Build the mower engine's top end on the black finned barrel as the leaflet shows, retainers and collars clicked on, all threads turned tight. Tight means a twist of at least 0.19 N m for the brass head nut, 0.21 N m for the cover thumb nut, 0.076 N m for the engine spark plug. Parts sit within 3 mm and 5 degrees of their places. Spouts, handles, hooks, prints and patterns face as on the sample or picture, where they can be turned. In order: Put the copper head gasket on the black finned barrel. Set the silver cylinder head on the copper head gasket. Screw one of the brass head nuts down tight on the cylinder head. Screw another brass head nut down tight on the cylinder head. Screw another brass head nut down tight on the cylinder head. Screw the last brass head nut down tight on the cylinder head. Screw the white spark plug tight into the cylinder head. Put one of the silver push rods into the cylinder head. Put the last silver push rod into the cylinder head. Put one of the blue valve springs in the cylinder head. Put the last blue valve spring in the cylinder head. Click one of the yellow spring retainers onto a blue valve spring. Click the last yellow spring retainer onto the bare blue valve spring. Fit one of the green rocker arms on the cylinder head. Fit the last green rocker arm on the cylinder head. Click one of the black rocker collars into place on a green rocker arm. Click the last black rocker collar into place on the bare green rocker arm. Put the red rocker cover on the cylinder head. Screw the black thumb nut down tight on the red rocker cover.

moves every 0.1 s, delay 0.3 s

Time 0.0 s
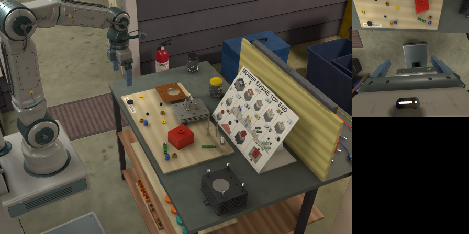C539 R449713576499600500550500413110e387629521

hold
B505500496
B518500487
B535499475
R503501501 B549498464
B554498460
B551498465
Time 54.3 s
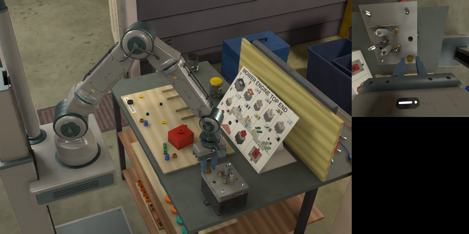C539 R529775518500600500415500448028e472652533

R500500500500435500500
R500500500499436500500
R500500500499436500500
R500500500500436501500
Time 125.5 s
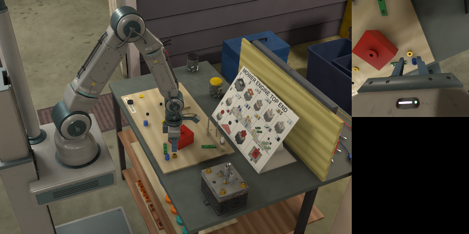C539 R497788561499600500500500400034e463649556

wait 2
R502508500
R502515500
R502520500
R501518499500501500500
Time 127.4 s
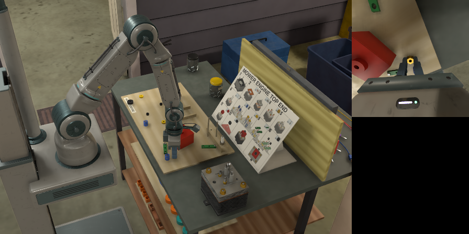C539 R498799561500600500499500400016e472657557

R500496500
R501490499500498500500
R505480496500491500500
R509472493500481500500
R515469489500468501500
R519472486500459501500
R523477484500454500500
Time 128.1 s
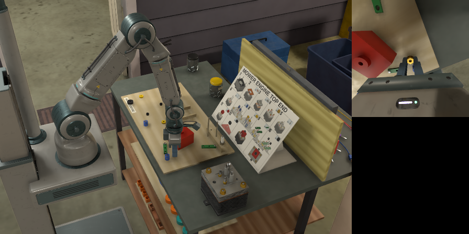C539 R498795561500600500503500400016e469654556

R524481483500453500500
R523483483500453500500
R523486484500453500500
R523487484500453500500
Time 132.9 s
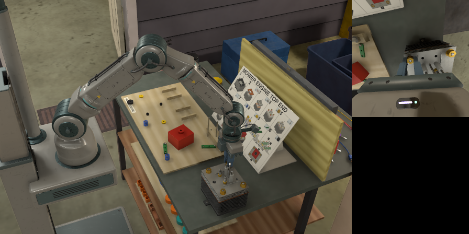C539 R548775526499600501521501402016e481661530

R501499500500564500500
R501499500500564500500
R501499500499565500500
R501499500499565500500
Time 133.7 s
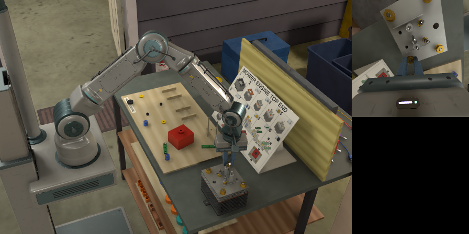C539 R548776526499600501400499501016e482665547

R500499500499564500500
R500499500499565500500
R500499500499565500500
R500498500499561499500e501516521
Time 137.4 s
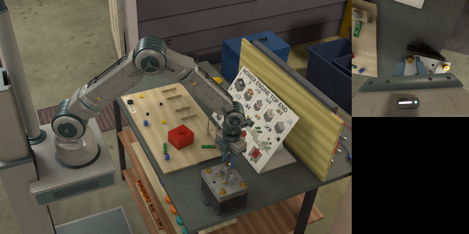C539 R548775526499600500582501442028e481661523

R499500500500436500500
R500500500500436500500
R500501500500436500500
R500501500500435500500
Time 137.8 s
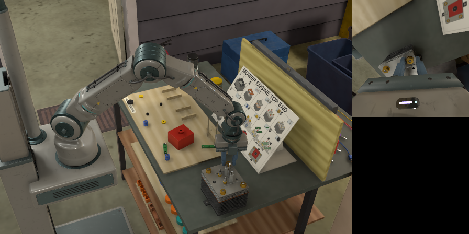C539 R549775526500600500598500517028e481662516

R500500500500449500500
R500500500500472500500
R500500501
hold
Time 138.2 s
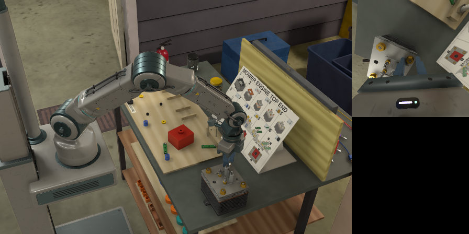C539 R549775526499600500548500588028e481664506

hold
R500499500500501500472
hold
hold
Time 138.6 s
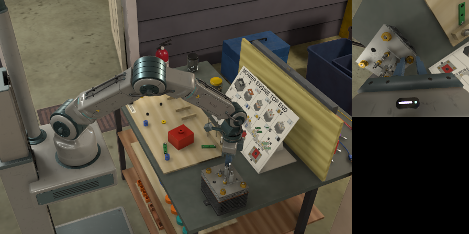C539 R549775526499600500525500597028e481665504

hold
R500500501501513500500
R500500500501537500500
R500500500500556500500
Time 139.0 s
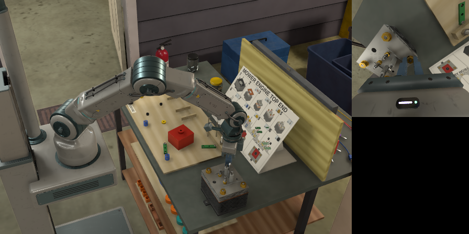C539 R549775526499600500526500597016e481665504

R500500501500564500500
R500500501500565500500
R500500501500565500500
R500500501499564500500
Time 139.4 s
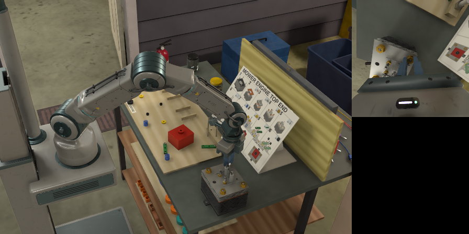C539 R548775526499600501579500561016e481663510

R500500501500564500500
R501500501500565500500
R501500501500565500500
R501500501500565500500
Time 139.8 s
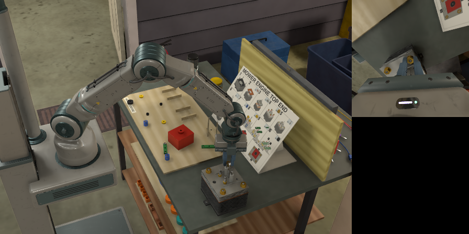C539 R548775526500600500599500488016e481661517

R501500501500565500500
R501500500500565500500
R501499500500564500500
R501499500500564500500
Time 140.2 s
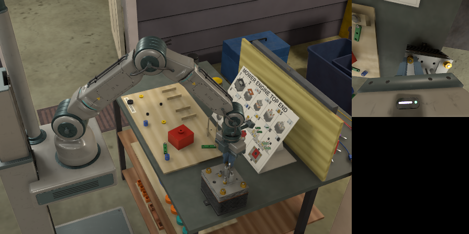C539 R548776526500600501552501414016e481661526

R501499500500565500500
R501499500500565500500
R501499500500565500500e501506527
R501499500499564500500
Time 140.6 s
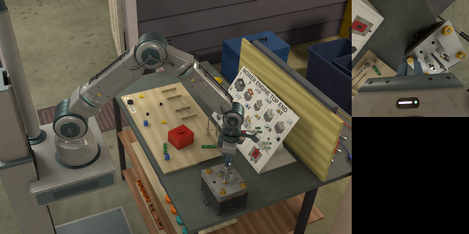C539 R548776526499600501466501406016e481661535

R501499500499565500500
R501499500499565500500
R501499500500565500500
R500499500500564500500
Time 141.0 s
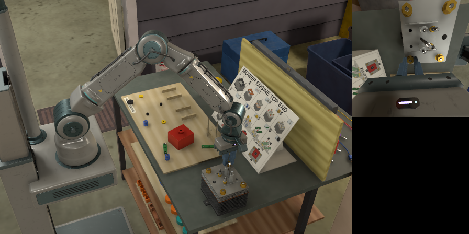C539 R548776526499600501405499468016e482664545

R500499500499564500500
R500499500499565500500
R500499500499565500500
R500499500499565499500
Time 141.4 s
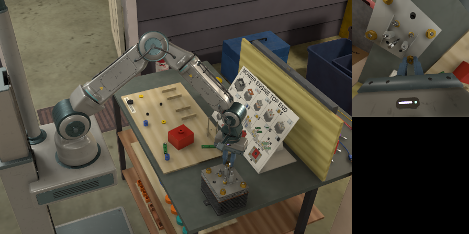C539 R548776526499600501416499554016e483667554

R500499500499565499500
R500499500499551500500
R500499500500527500500
hold
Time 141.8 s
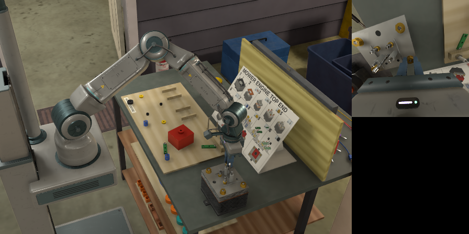C539 R549776526499600501490499600016e483672562

R500499501500501500500
hold
hold
R500499501500500500512
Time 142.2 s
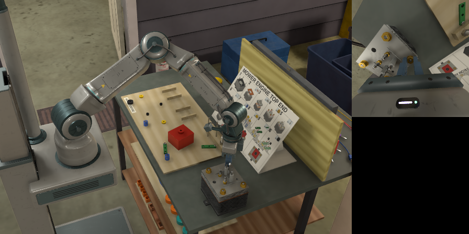C539 R549776526499600501526500597016e483676566

hold
hold
hold
R499500499500495500500
R499500499500475500500
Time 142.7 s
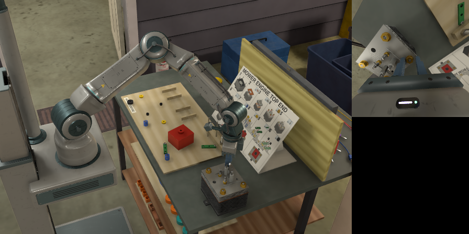C539 R549776526499600501526499597028e483676566

R500500499500452500500
R500500500500438500500
R500500500500435500500
R500500500500435500500
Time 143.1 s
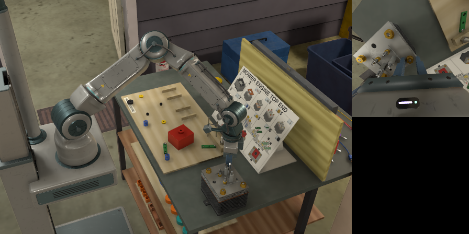C539 R548776526499600501505499600028e483674565

R500500499500436501500e500490481
R500500500500436501500
R500500500500435500500
R500499500501435500500
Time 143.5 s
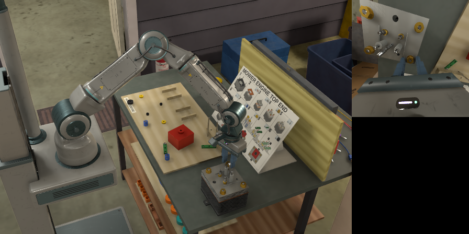C539 R549776526500600500425499566028e482669557

R500499499501435500500
R500500500500436501500
R500501500500436500500
R500500500500435500500
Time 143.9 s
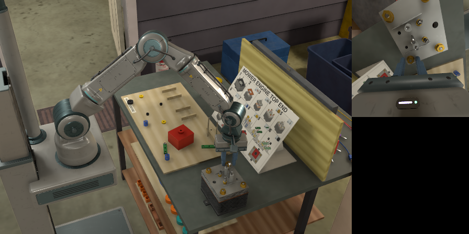C539 R548776526499600501401500483028e482665548

R500500500500435500500
R500500500500435500500
R500500500500436501500
R500500500500436500500
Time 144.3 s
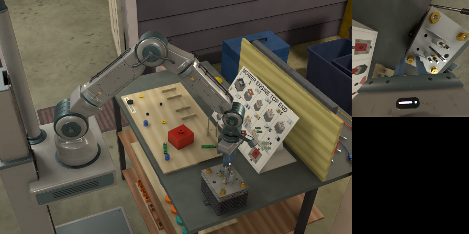C539 R549776526500600500452500412028e482662539

R500500500500436500500
R499500500500435500500
R500500500500435500500
R500500500500435500500
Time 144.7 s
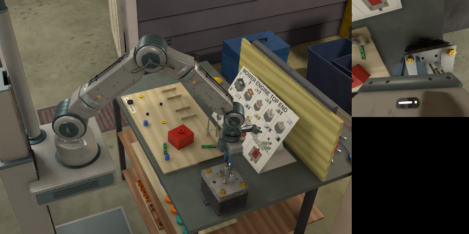C539 R549776526500600500538501408028e482661530

R500500500500436500500
R500500500500436500500e500503481
R500500500500436500500
R500500500500435500500
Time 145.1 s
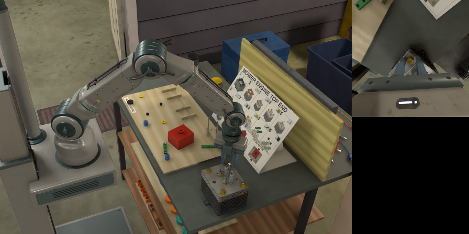C539 R549776526500600500596500473028e481661521

R499500500500435500500
R499501500500435500500
R500501501500440500500
R500500500500461500500
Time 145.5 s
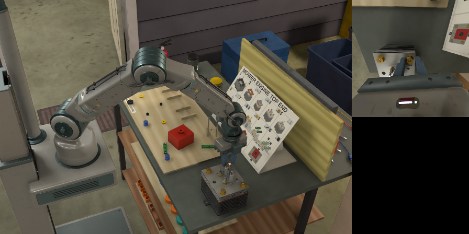C539 R549776526500600500574500567028e481663510

R500500500500484500500
R500500500500497500500
R500500500
hold
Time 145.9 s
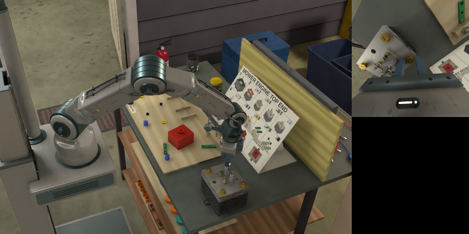C539 R549776526500600500526500596028e481665505

R500499500500500500472
hold
R500500500
hold
R500500501500513500500
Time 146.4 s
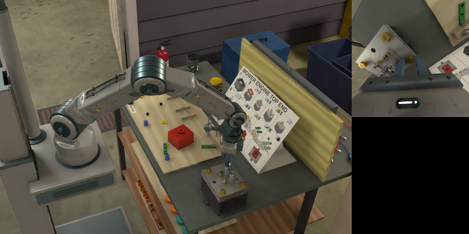C539 R548776526500600500525500597028e481665505

R500500500500536500500
R500500500500554500500
R500500500500561500500
R500500501500561500500
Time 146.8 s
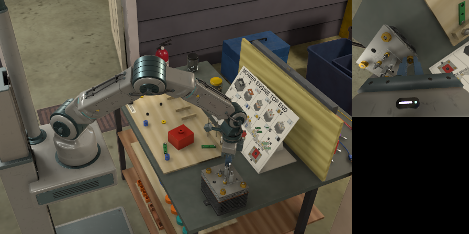C539 R548776526500600500530500595016e481665505

R500500501500561500500
R500500501500561500500
R500500501500562500500
R501500501500562500500
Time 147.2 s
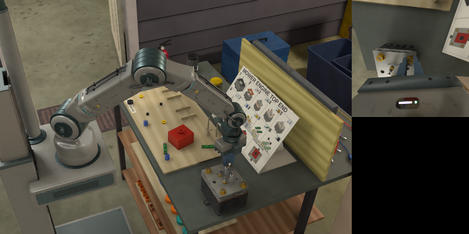C539 R548776526499600501589500546016e481662513

R501500500500561500500
R501500500500561500500
R501500500500561500500
R501500500500562500500
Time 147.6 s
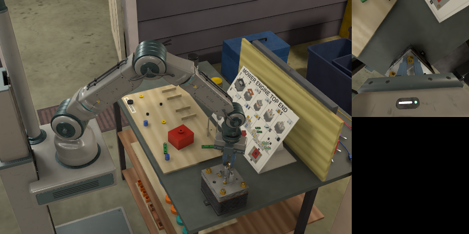C539 R548776526499600501593501463016e481661521

R501500501500562500500
R501500500500562500500
R501500500500561500500
R501500500500561500500
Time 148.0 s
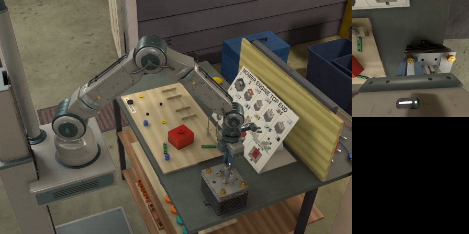C539 R548776526499600501534501406016e482661529

R501499500500561500500
R501499500499562500500
R501499500499562500500
R501499500500562500500
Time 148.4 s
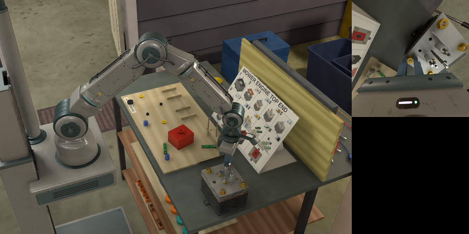C539 R548776526499600501451501413016e482662538

R501499500500561500500
R500499500500561500500
R500499500499561500500
R500499500499562500500
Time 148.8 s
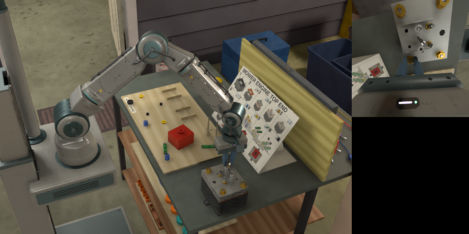C539 R548776526499600501402499480016e482664547

R500499500499562500500e501513524
R500499500500562499500
R500499500499561499500
R500499500499548500500
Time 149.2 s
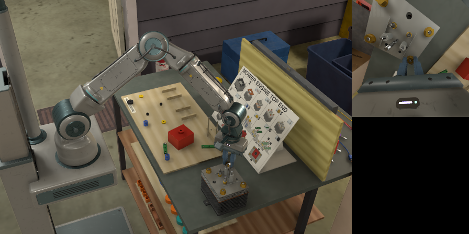C539 R548776526499600501420499560016e483668555

R500499500500526500500
R500499500500509500500
hold
hold
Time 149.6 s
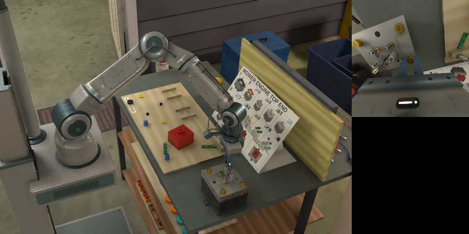C539 R549776526499600500487499599016e483673563

R500499500500501500510
R500499500500501500508
hold
hold
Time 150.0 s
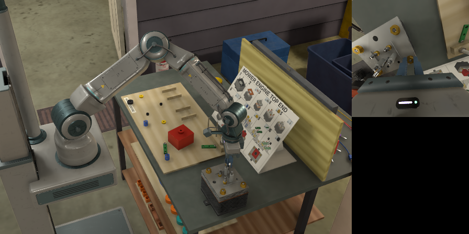C539 R549776526499600501494499600016e483674563

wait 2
R499496500
R499492502500499500500
R500486509500492500500
R500484516500482500500
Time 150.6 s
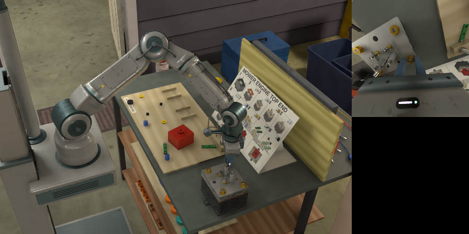C539 R549776526499600501495499600024e483673563

R500487523500470500500
R500492525500460500500
R500497525500455500500
R500498524500454500508
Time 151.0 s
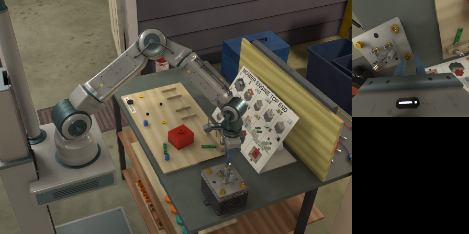C539 R549771529499600501484499599024e481670564

R500499523500454501500
R500499522500454500500
R500500521500454500500e497495497
R499500521501454500500e498496497
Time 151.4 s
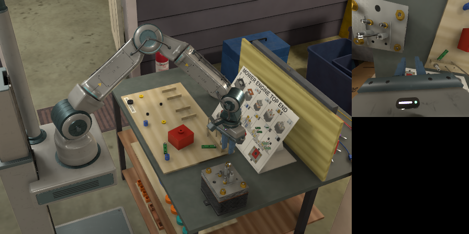C539 R548769539500600500432499573032e477666563

R500501521500454501500
R500501520500454501500
R500501521500454500500
R500501522501454500500
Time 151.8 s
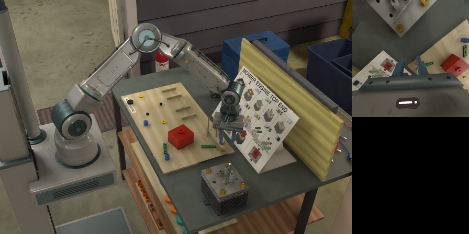C539 R548769548500600501401499517032e476664562

R500502522501454500500
R500503522500455500500
R500504524500455500500
R500505526500456500500
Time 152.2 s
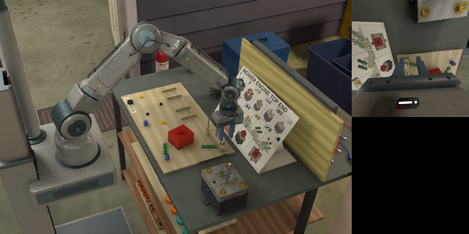C539 R548770556499600500411499455032e476662560

R500507527500462500500
R499509527500472500500
R500509521500485500500
R500508512
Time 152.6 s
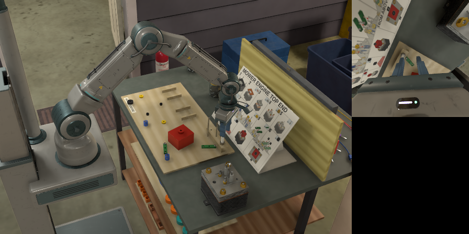C539 R548771566499600500454500411032e477663558

R500505504
hold
R500500500
hold
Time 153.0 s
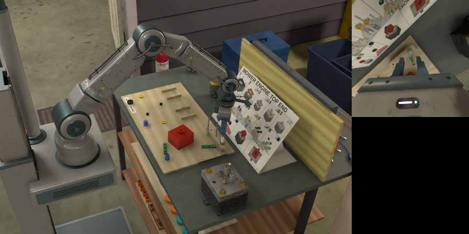C539 R548774574499600500479500402032e478665560

hold
R500504500500487500500
R500509500500474500500
R500515499500464500500
R500519499500463500500
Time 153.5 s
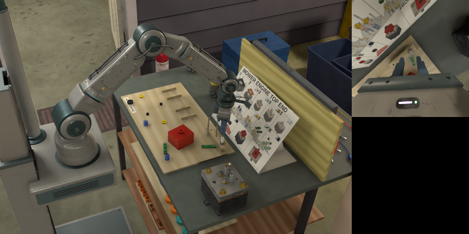C539 R548775574499600500480500402032e478666561

R499524500500474500500
R499527500
R500523500500498500500
R500515500
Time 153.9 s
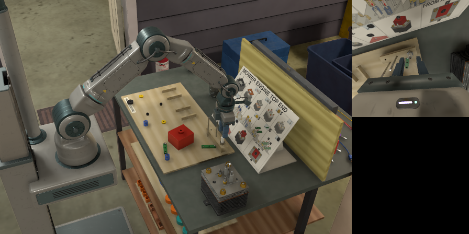C539 R548781574499600500527500404032e481668557

R500506500
R500502500
hold
hold
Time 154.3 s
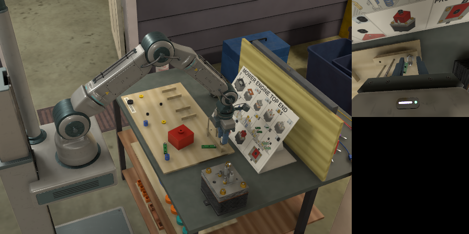C539 R548789574499600500531500405032e485672557

hold
R500500500500500500468
hold
hold
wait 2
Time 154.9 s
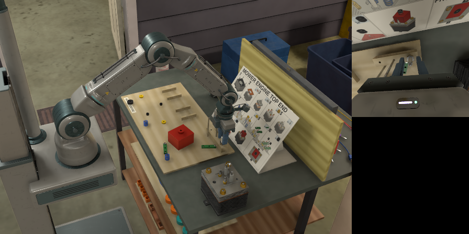C539 R548790574499600500531500405024e485673557

hold
R500496500
R500491499
R499479496500499500500
R498469491500495500500
R496462480500483500500
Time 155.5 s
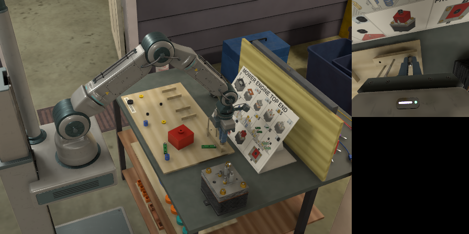C539 R548788574499600500531500405010e484672557

R494464471500470500500
R493469464500461500500
R493474463500458500500
R492478463500458501500
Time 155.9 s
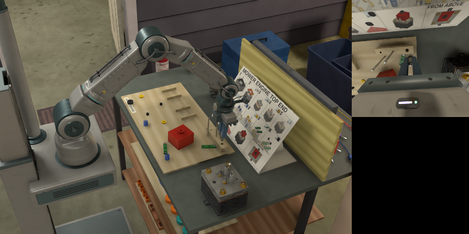C539 R547777569500600500545500411010e481665553

R492481463500458501500
R493483463500457500500
R493485463500456500500
R492486463500456500500
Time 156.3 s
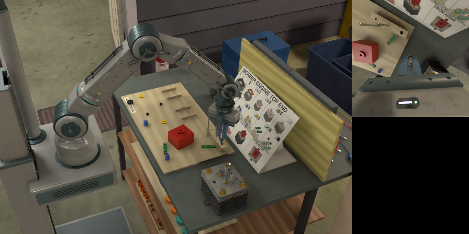C539 R544766555499600501586501450010e476656539

R493487463500457500500
R492489462500457500500
R492491460500457500500
R491494458500457500500
